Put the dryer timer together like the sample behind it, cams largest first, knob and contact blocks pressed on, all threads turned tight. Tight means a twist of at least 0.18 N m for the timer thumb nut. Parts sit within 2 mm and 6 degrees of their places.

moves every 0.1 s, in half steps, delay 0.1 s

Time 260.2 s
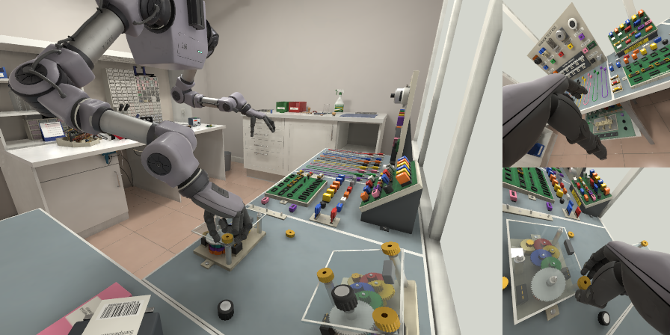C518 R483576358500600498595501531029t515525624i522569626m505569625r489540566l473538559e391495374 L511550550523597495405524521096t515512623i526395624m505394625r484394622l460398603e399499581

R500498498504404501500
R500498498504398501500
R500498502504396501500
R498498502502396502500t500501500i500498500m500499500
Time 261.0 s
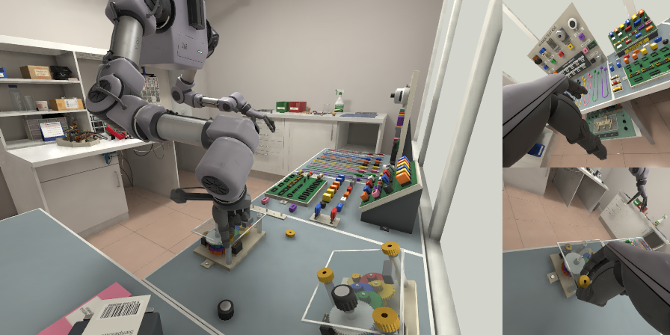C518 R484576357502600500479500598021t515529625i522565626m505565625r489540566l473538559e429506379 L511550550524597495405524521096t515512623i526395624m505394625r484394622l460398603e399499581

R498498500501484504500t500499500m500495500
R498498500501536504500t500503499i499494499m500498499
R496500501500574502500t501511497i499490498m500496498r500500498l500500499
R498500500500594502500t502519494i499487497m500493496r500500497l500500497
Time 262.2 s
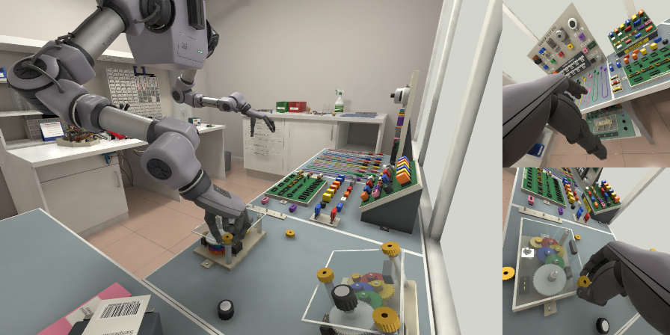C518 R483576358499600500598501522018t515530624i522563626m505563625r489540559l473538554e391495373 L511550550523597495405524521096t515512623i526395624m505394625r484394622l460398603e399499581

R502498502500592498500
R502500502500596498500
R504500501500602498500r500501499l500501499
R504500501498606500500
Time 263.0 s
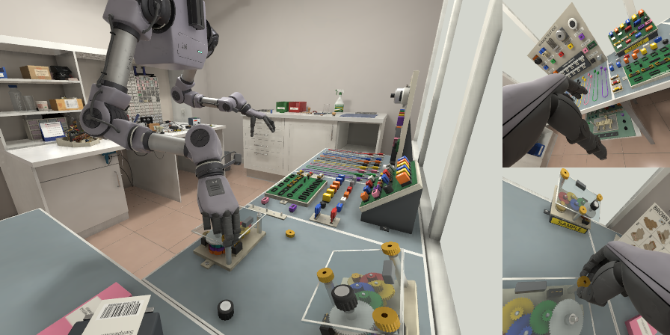C518 R484576358500600500523500403018t514530624i522563626m505563625r488542556l472540551e401519410 L511550550524597495405524521096t515512623i526395624m505394625r484394622l460398603e399499581

R504498498500606500500
R504498498500608502500
R504498498500606502500
R502498498500606502500t505520493m500491496r500501500
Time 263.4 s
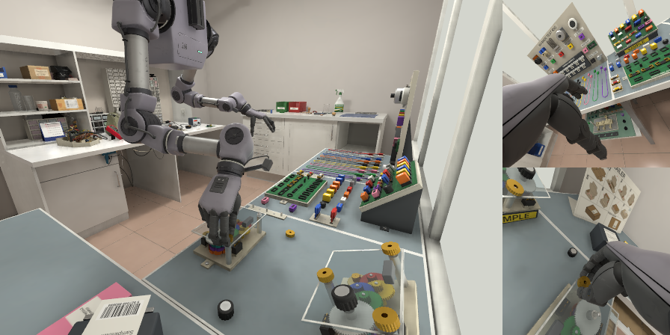C518 R484576358501600501448501414018t514530624i522562625m505563625r488542556l472540551e422522413 L511550550524597495405524521096t515512623i526395624m505394625r484394622l460398603e399499581

R502498498500592502500
R502498498498570502500
R502498498500544502500
R502498498500520502500
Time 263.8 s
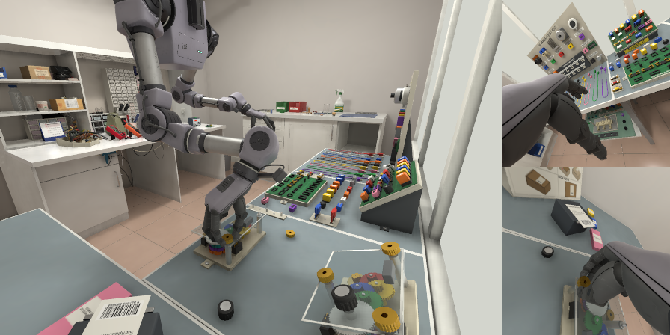C518 R484576357500600500412500452018t515530624i522563625m505562625r488543556l472540551e435520409 L511550550523597495405524521096t515512623i526395624m505394625r484394622l460398603e399499581

hold
hold
R504498498500472500500t503513497i499492498m500494498
R504498499500440500500t501503500i500498500m500499500
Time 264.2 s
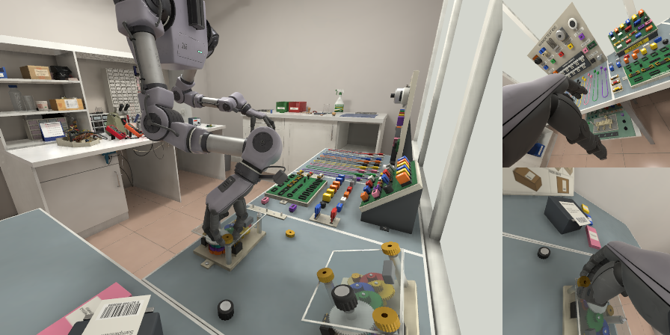C518 R484576357500600500415500447018t515530624i522563626m505563625r488543556l472540551e434520409 L511550550523597495405524521096t515512623i526395624m505394625r484394622l460398603e399499581

R504498499500416500500t500499500i500501500m500501500
R504498499500404500500
R502500502500398498500t500499499i500501499m500501499
R500500502500398498500
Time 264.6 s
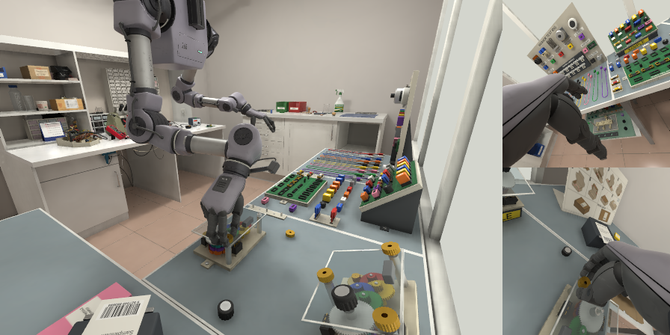C518 R484576358500600500469500405022t515528624i522564626m505565625r488543556l472540551e417522414 L511550550523597495405524521096t515512623i526395624m505394625r484394622l460398603e399499581

R498500502500398500500t500496500i500504500m500503500
R498500502500398500500t500496500m500503500
R498502502502396498500
R498502500502396498500t500499500i500502500r500498504l500499504
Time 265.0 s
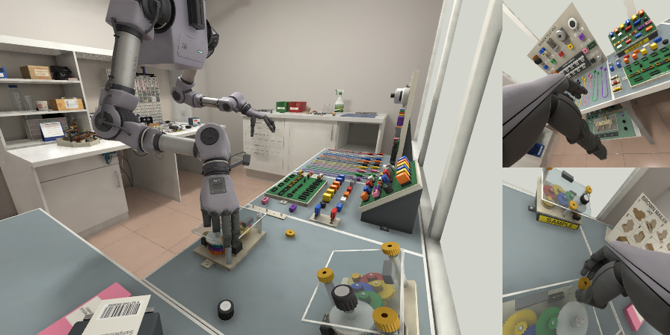C518 R484576358499600500544500410029t515524624i522568625m505568625r488543556l472540551e397517407 L511550550523597495405524521096t515512623i526395624m505394625r484394622l460398603e399499581

R498500500502396500500m500501500r500499505l501498505
R496500501502396500500r500499505l501498506
R496500501502402500500r500499505l500499504
R498500498502406500500r500499504l500500503
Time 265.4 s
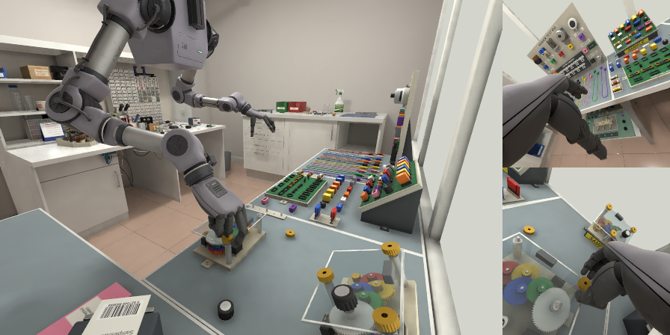C518 R484576358499600499591500458030t515524624i522569625m505569625r488542561l473538557e387508394 L511550550523597495405524521096t515512623i526395624m505394625r484394622l460398603e399499581

R498500498504410499500r500499504
R498500496504414499500
R498500496502414502500
R498500498502410502500
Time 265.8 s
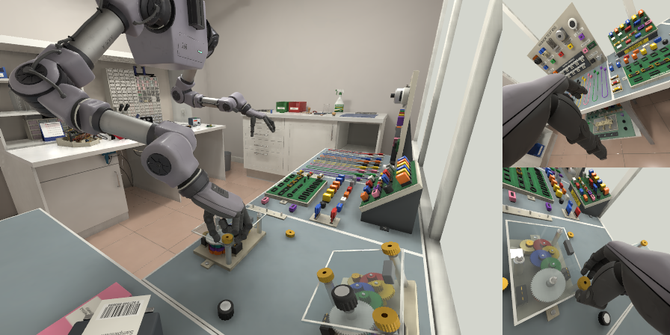C518 R483576358500600498595501531030t515524624i522569625m505569625r489540566l473538559e391495373 L511550550523597495405524521096t515512623i526395624m505394625r484394622l460398603e399499581

R500498500504406501500
R500498500504400501500
R500498500504396501500
R500498500502396502500i500499500
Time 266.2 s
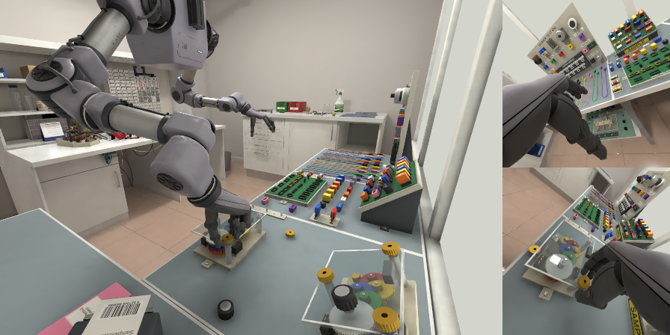C518 R483576358501600499558501582030t515524624i522569625m505569625r489541566l473538559e403497371 L511550550524597495405524521096t515512623i526395624m505394625r484394622l460398603e399499581

R500498500502396504500t500503500i500495500m500496500
R500498500502400504500t500504500
R500498502502412504500i499495500m500496500
R500498502501432504500t500503500i500499499
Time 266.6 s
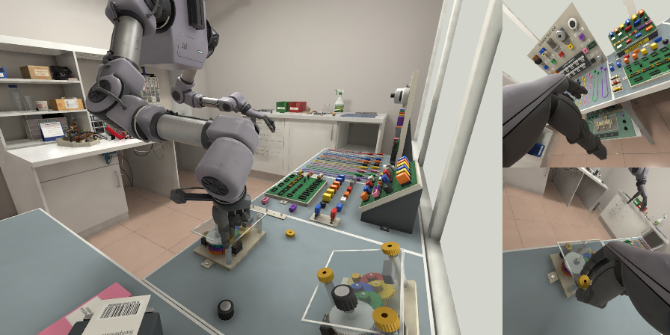C518 R484576357502600500480500598023t515528624i522566626m505565625r489541566l473538559e429506379 L511550550524597495405524521096t515512623i526395624m505394625r484394622l460398603e399499581

R498498500501482504500t500503500i500500499m500501500
R498498500501536504500
R496498501501574504500t500503499i500496499m500498499
R496500502500596502500t501509497i499491498m500494498r500500497l500500498
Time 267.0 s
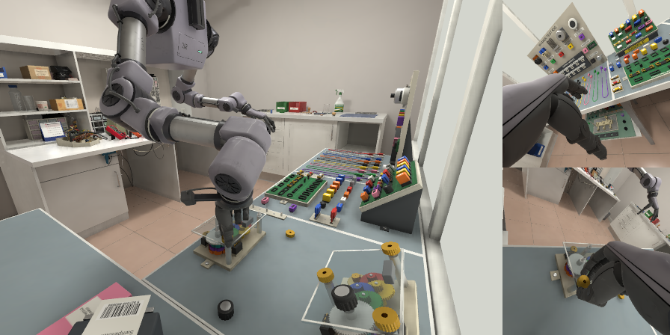C518 R483576357500600499495501600022t515529624i522566625m505566625r489541566l473538559e425505377 L511550550523597495405524521096t515512623i526395624m505394625r484394622l460398603e399499581

R498500502500602500500t502516495i499488498m500490497
R500498502502604500500t502517495i499490498m500491497r500500497l500500497
R500498502502606498500t503517495r500500497
R500500502500606498500l500500498
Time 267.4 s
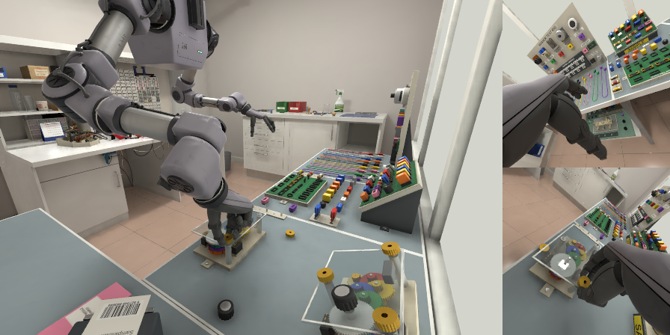C518 R483576358499600499565501576018t515530624i522563625m505563625r489541562l473538556e403497371 L511550550523597495405524521096t515512623i526395624m505394625r484394622l460398603e399499581

R500500502500604498500r500500497l500500498
R502500502502596498500r500501497l500500498
R502500502502592498500
R502500502500590498500r500501497l500501498
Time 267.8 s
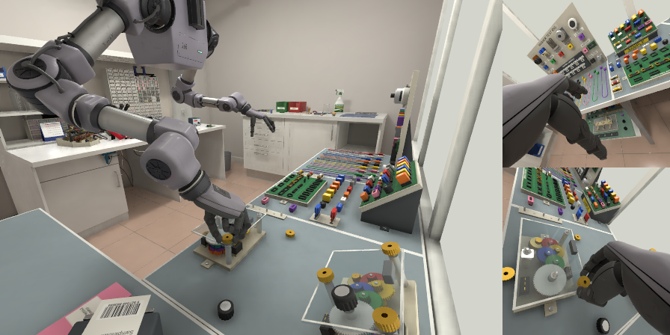C518 R483576358499600500599501514018t515530624i522563625m505563625r488541559l473538554e389496376 L511550550523597495405524521096t515512623i526395624m505394625r484394622l460398603e399499581

R502500502500592498500
R504500501500594500500
R504500501498600500500i499491497r500501499l500501498
R504500499498606500500
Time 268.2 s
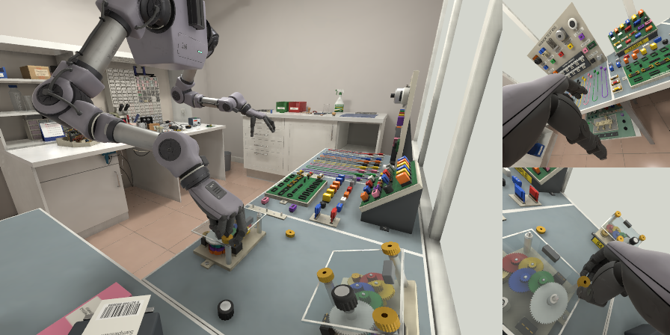C518 R483576358499600501589501455018t515530624i522563625m505563625r488542557l473539553e386505389 L511550550523597495405524521096t515512623i526395624m505394625r484394622l460398603e399499581

R504500499498606500500
R504500499498606500500
R504500498498606500500
R504500498498608500500
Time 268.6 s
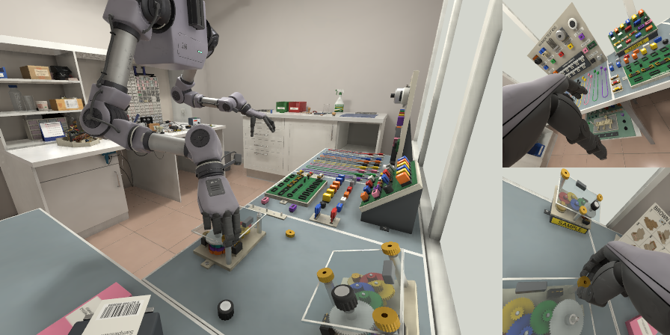C518 R484576358500600501523501403018t514530624i522563625m505563625r488543556l472539551e401519410 L511550550524597495405524521096t515512623i526395624m505394625r484394622l460398603e399499581

R502498498498606502500
R502498498500606502500
R502498498500606502500
R502498498500604502500
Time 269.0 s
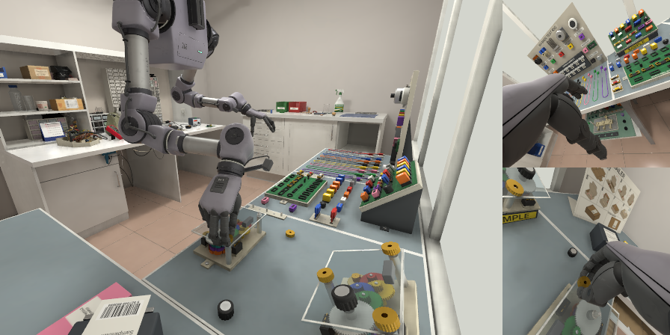C518 R484576358501600500448501415018t514530624i522563625m505563625r488543556l472539551e422522413 L511550550524597495405524521096t515512623i526395624m505394625r484394622l460398603e399499581

R502498498500590502500
R502498498500572502500
R502498500500544502500t504518494l500501500
R502498500500520502500
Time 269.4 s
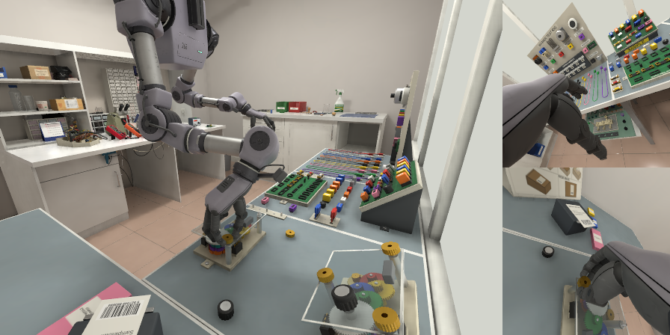C518 R484576357501600500412501452018t514530624i522563625m505563625r488543556l472540551e435520409 L511550550524597495405524521096t515512623i526395624m505394625r484394622l460398603e399499581

R500498500500506502500
hold
Rt504516495i499492497
R502498500500480500500t502507498i500496499m500497499
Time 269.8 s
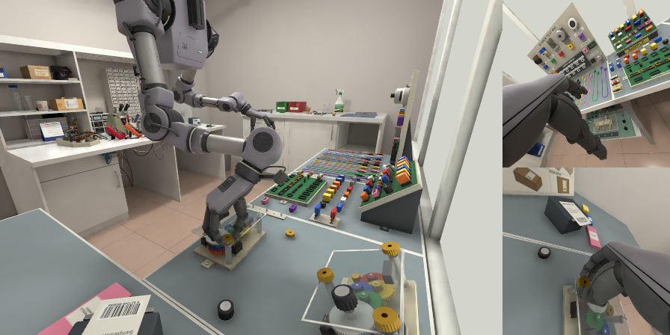C518 R484576357500600500411500454018t515530624i522563625m505563625r488543556l472540551e436520408 L511550550523597495405524521096t515512623i526395624m505394625r484394622l460398603e399499581

R502498500500452500500t499500500i500499500m500501500
R502498500500426500500t499499500i500501500
R502500500500406500500t499499500m500501500
R500500500500398498500t500499500i500501500
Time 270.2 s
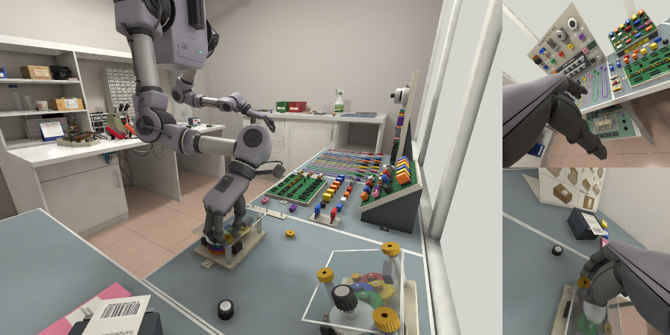C518 R484576357499600500446500416022t515528624i522565625m505565625r488543556l472540551e424522413 L511550550523597495405524521096t515512623i526395624m505394625r484394622l460398603e399499581

R498500502500398498500t500498500i500502500m500501500
R498500502500396500500t500497500i500503500m500503500
R500500502500396500500
R498500500502396498500t500499500i500502500r500500501l500499501
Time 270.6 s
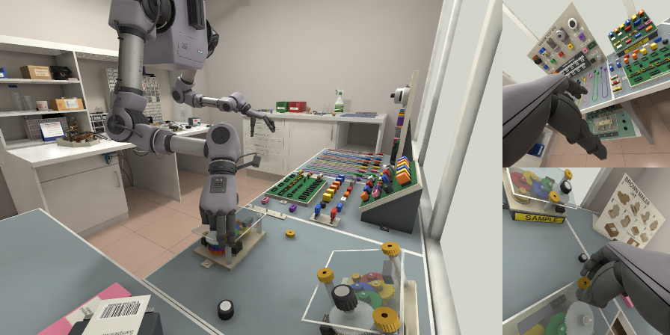C518 R484576358499600500519500402027t515526624i522567625m505568625r488543556l472540551e403520411 L511550550523597495405524521096t515512623i526395624m505394625r484394622l460398603e399499581

R496502501502394498500r500498505l500499504
R496502501502396498500i500501500r500497506l501497505
R498500502502396498500t500499500r500498507l501498506
R498500500502398500500r500499505
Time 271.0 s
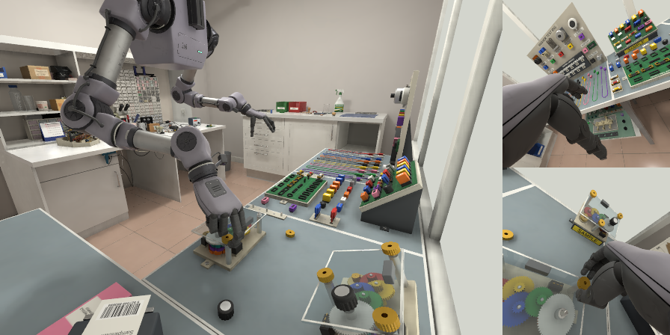C518 R484576358499600499577500437028t515526624i522568625m505569625r489540561l473538555e390512400 L511550550523597495405524521096t515512623i526395624m505394625r484394622l460398603e399499581

R498500498502406500500r500500504l500500503
R498500498504410499500l500500502
R498500498504412499500
R498500498502414500500
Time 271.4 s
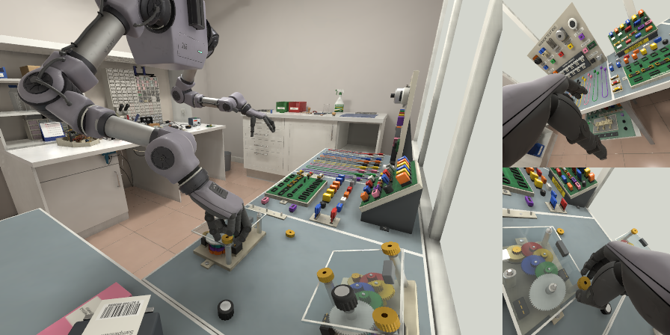C518 R483576358500600499599500510029t514525624i522568625m505569625r489540566l473537559e388497378 L511550550523597495405524521096t515512623i526395624m505394625r484394622l460398603e399499581

R498500498502412502500
R500498500504408501500
R500498500504400501500
R500498500504398501500
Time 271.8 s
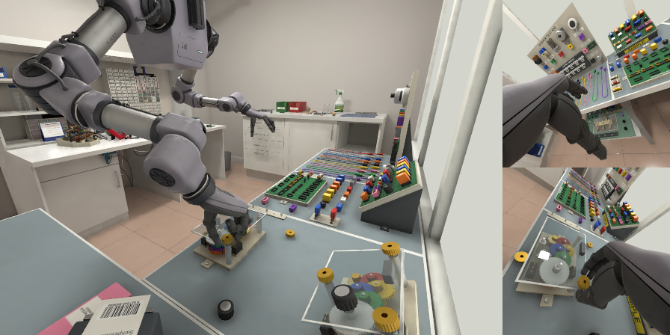C518 R483576358500600498570501571029t514525624i522568625m505569625r489540566l473537559e401496371 L511550550523597495405524521096t515512623i526395624m505394625r484394622l460398603e399499581

R500498500502394502500
R500498500502396502500t501502500i500497500m500497500
R500498500502398504500t501504500i500496500m500495500
R500498502502406504500i500495500m500495500
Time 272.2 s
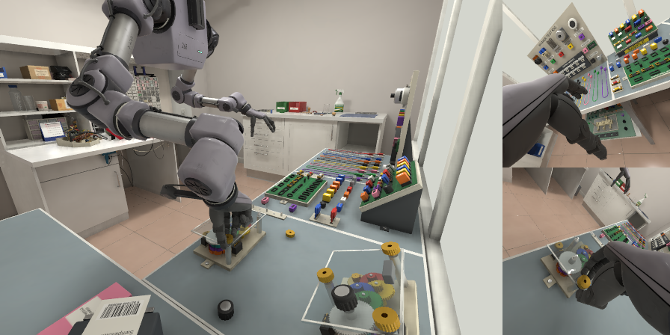C518 R483576357502600500499500600025t515526624i522567625m505566625r489540566l473537559e424504376 L511550550524597495405524521096t515512623i526395624m505394625r484394622l460398603e399499581

R500498502501428504500t500503501i500501500m500495500
R498498500501464504500t500503501i500501500m500495500
R498498500501518504500t500499500i500498500m500499500
R496500501498562502500t500506498i500495499m500498498r500500499l500500499
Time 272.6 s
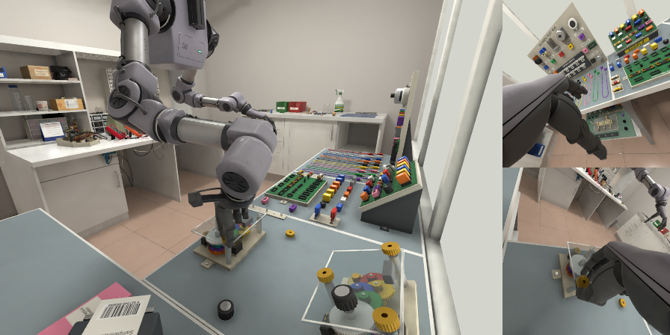C518 R484576358501600500474500597022t515528625i522566625m505563626r489540566l473537559e431506380 L511550550524597495405524521096t515512623i526395624m505394625r484394622l460398603e399499581

R496500501500588502500t501511496i499492498m500495497r500500497l500500497
R498500500502602500500t501516495i499491497m500492496
R500498502502604500500t503517495m500491497r500500497
R500498502500604500500i499491497m500490496r500500497l500500498
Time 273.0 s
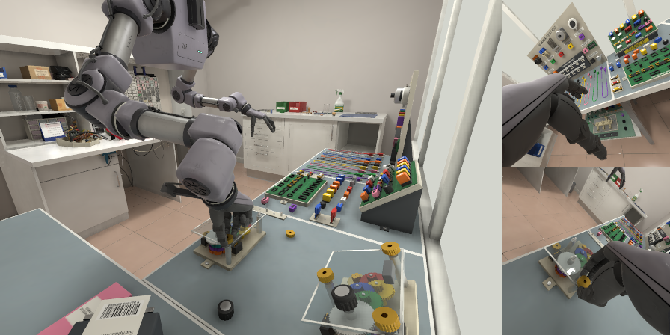C518 R483576358499600499542501591018t514530624i522564625m505563625r489540563l473537557e411500372 L511550550523597495405524521096t515512623i526395624m505394625r484394622l460398603e399499581

R500498502500606498500l500500498
R500500502502602498500r500500497l500500498
R500500502502600498500t502517495r500501497l500501498
R500498502500590498500
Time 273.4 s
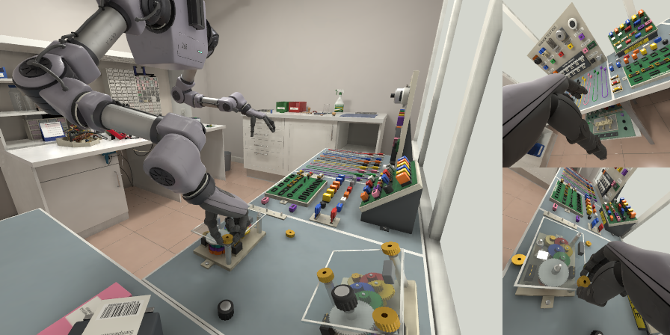C518 R483576358499600500593502537018t515530624i522563625m505562625r489540559l473538554e393495372 L511550550523597495405524521096t515512623i526395624m505394625r484394622l460398603e399499581

R501498504500572498500m500492497r500501497l500501498
R502498502t501509498i500496499m500496499r500500499l500500499
R502500500502488498500t501500500i500500501m500499500r500499501l500499501
R500500498500444500500t501499500i500501500m500500499
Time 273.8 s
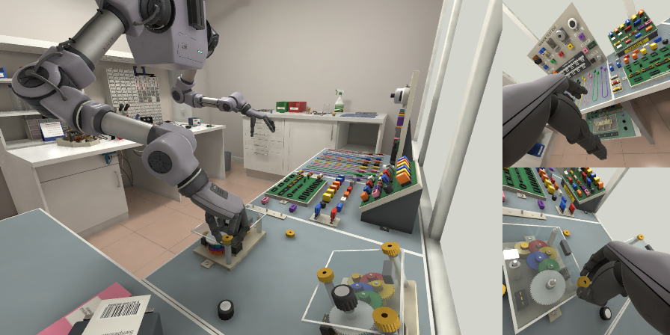C518 R483576358499600500599501513019t515529624i522564625m505563625r488541557l473538553e389496376 L511550550523597495405524521096t515512623i526395624m505394625r484394622l460398603e399499581

R500500498500420500500i500501500m500501500
R500500500502410500500t499499499i500501499
R500498502502402500500t499499500m500502500
R500498502502410500500t500497500i500502500m500503500
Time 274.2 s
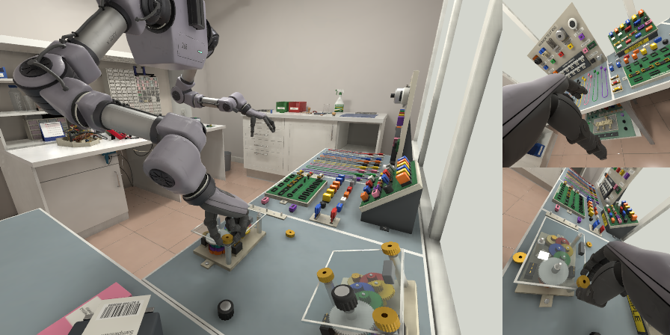C518 R483576358500600499571501571023t515528624i522566625m505564625r489540559l473537554e401496371 L511550550523597495405524521096t515512623i526395624m505394625r484394622l460398603e399499581

R500498500502424502500t500498500i500502500
R498500500502448502500i500501500
R500500502500476502500m500502500r500500503l500500502
R498500500500494502500i500501500m500502500r500500505l500500504
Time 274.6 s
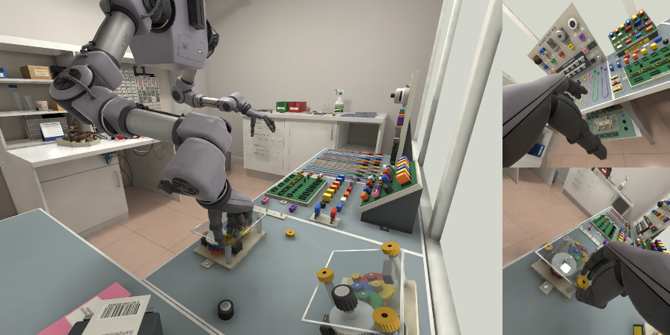C518 R484576358501600500538500592027t515526624i522567625m505567625r489540559l473537555e412500372 L511550550524597495405524521096t515512623i526395624m505394625r484394622l460398603e399499581

Rr500500505l500500504
Rt500499501r500500504l500500503
Rt500502501i500498501m500496500r500500503l500500502
Rt500504500i500497500m500495500
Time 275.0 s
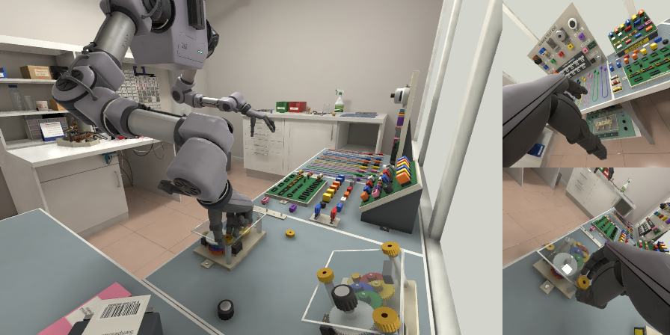C518 R483576358500600500538500592028t515525624i522568625m505568625r489540565l473537559e412500372 L511550550523597495405524521096t515512623i526395624m505394625r484394622l460398603e399499581

R500502500500514500500t500505500i500496500m500495500
R500502500500538500500t500505500i499495500m500495500
R498500500500556500500t499500500m500495500
R498500502500566500500t500501500i500499500m500499500
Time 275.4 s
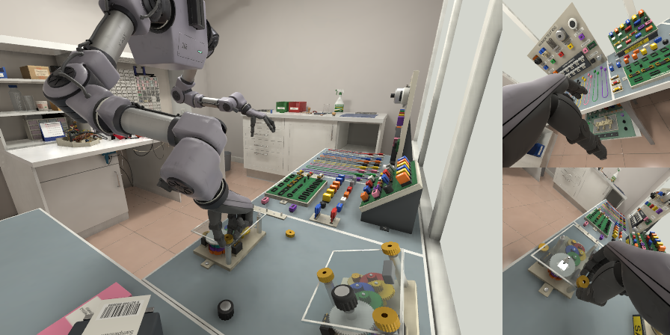C518 R484576358500600500559500581021t514528625i522564626m505563626r489540566l473537559e406498371 L511550550523597495405524521096t515512623i526395624m505394625r484394622l460398603e399499581

R498500502500564500500t502517495i499493498m500493497r500500499l500500499
R498500500500556500500t505533487i499486495m500486493r500500497l500500497
R500500500500552500500t506542479i498481492m500480489
R502500502500548498500t506536483i499483493m500482490r500500497
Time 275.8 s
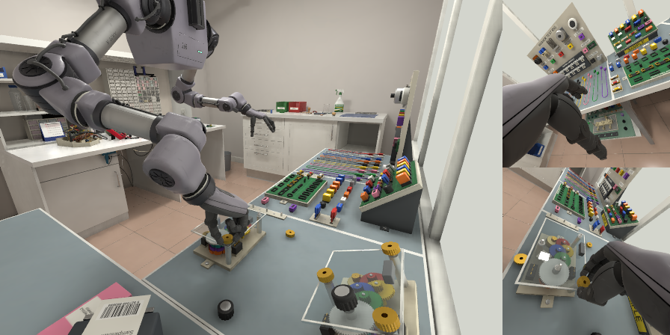C518 R483576358499600500588501548017t514531624i522563625m505562625r489540564l473537557e395494371 L511550550523597495405524521096t515512623i526395624m505394625r484394622l460398603e399499581

R502500502500544498500t505531487i499485494m500483492r500500497l500500498
R502498500500544500500t506534485i499483494m500482492l500500498
R502498500498544500500t507538482i498481493m500480490r500500497l500500498
R502500502498544498500t506537482i499482493m500481490r500501497l500500498
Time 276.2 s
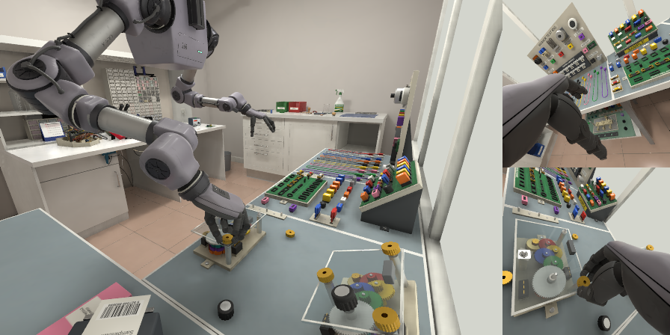C518 R483576358499600500599501516017t514531624i522563625m505562625r489540561l473537555e389496375 L511550550523597495405524521096t515512623i526395624m505394625r484394622l460398603e399499581

R502500500500542498500t507538482i498481493m500480490l500501498
R502500500500542500500t507540480i498480492r500501497l500501498
R502500500498544500500m500479489r500501498l500501498
R502500502500542500500
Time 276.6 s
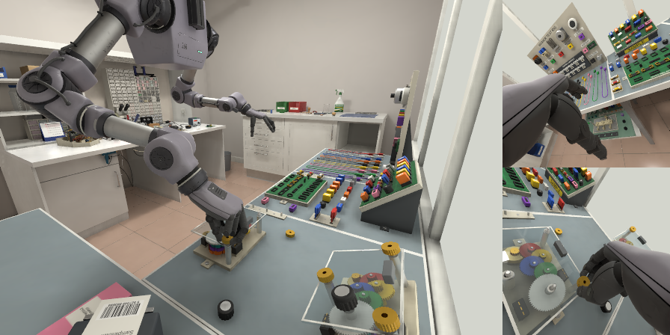C518 R483576358500600500599500488016t515531624i522562625m505562625r488541557l473538553e387499381 L511550550523597495405524521096t515512623i526395624m505394625r484394622l460398603e399499581

R502500500500534500500
Rr500501499l500501499
hold
R502498500
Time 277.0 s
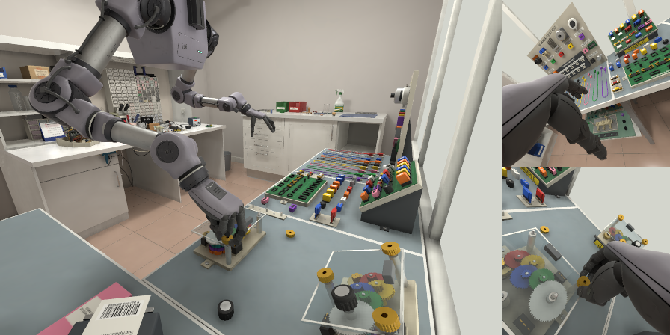C518 R483576358500600500595500470016t514531624i522562625m505562625r488542556l473539551e386504387 L511550550523597495405524521096t515512623i526395624m505394625r484394622l460398603e399499581

hold
R502500500500514500500
R502500500500538500500t506534485i499484494m500483492l500501499
R502500500500554500500t506533485
R502500500498558500500t506537483i499482493m500482491l500501500
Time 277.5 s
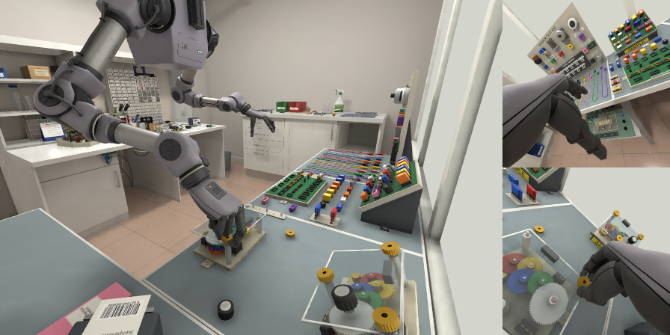C518 R483576358500600500588500453017t514530624i522562625m505562625r488543556l472540550e387508394 L511550550523597495405524521096t515512623i526395624m505394625r484394622l460398603e399499581

R502500502498556500500t507540479i498480492m500480489
R502500502500552500500t507540480
R502500500500546500500
R502500500500546500500
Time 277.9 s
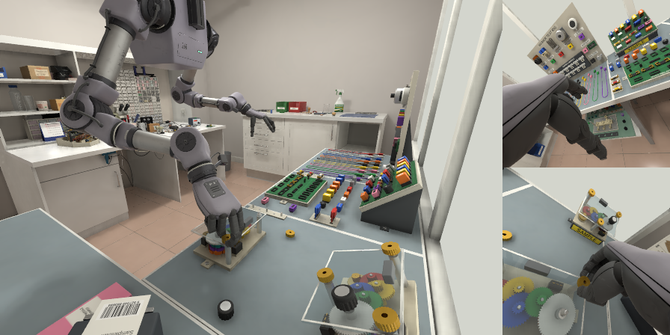C518 R484576358500600500563500422016t514531624i522562625m505562625r488543556l472541551e392514403 L511550550523597495405524521096t515512623i526395624m505394625r484394622l460398603e399499581

R502500500500548500500
R502498500500546500500
R502498500500546502500
R502500500500546502500
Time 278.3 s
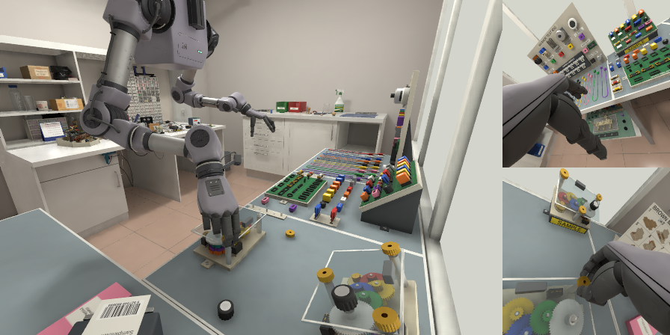C518 R484576358500600500534500406016t515531624i522562625m505562625r488543556l472541551e399519409 L511550550523597495405524521096t515512623i526395624m505394625r484394622l460398603e399499581

R502500500498546500500
R502498500498546500500
R502498500500536502500
hold
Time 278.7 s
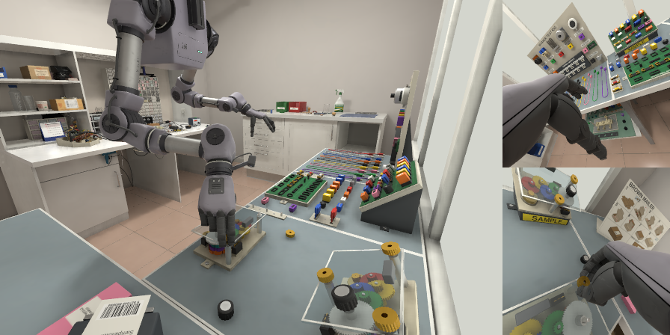C518 R484576358500600500501500400016t514531624i522562625m505562625r488543556l472541551e408521413 L511550550523597495405524521096t515512623i526395624m505394625r484394622l460398603e399499581

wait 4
R502498500
hold
hold
R502498500500518498500
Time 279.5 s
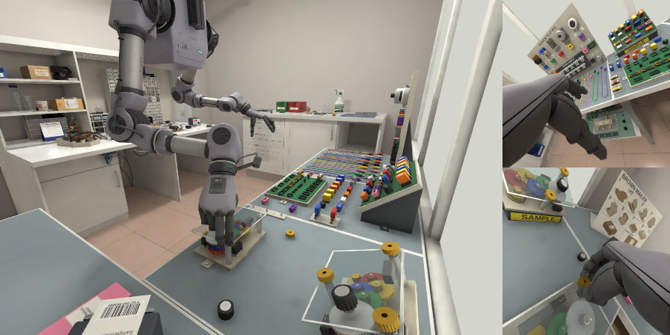C518 R484576358499600500497500400016t514531624i522562625m505562625r488543556l472541551e409521413 L511550550523597495405524521096t515512623i526395624m505394625r484394622l460398603e399499581

R502498498500536498500
R502498498500542500500
R502498500500540502500t510540480m500479489
R502498500500540500500
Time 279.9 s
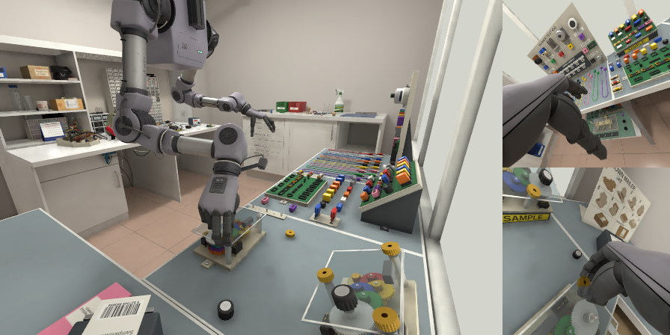C518 R484576358500600500473500404016t513531624i522562625m505562625r488543556l472541551e416522414 L511550550523597495405524521096t515512623i526395624m505394625r484394622l460398603e399499581

R502498500500542500500
R502498500500542500500
R502498500500542500500
R502498500500542502500
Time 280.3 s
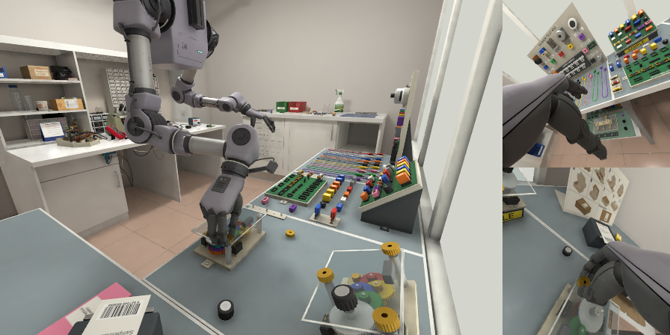C518 R484576358500600500446500416016t513531624i522562625m505562625r488543556l472541551e424522413 L511550550523597495405524521096t515512623i526395624m505394625r484394622l460398603e399499581

R502498500500542502500
R500498500500540500500
R500498500500538500500t513540480m500477488
R500498500502526500500
